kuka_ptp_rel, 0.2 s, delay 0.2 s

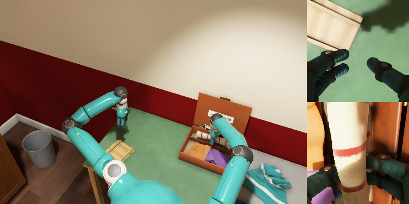R joints 141 38 -113 63 112 -63 45, 693 -50 61, 27 2 -96, 96 7 27, 6, tips 0 -14 129, 12 8 131, -12 9 130. L joints 137 110 -85 107 -71 103 44, 436 422 175, 1 0 -100, 97 26 1, 25, tips 0 21 145, 12 -20 146, -12 -21 146. Torso joints 299. Base. Camera -437 -284 1336, 65 38 -66, 51 -86 0

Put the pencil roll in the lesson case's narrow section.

R: PTP_REL {A1 -0.63, A2 -0.95, A3 0.54, A4 -2.53, A5 1.00, A6 -1.79, A7 -1.75}
R: GRIP(0.0)
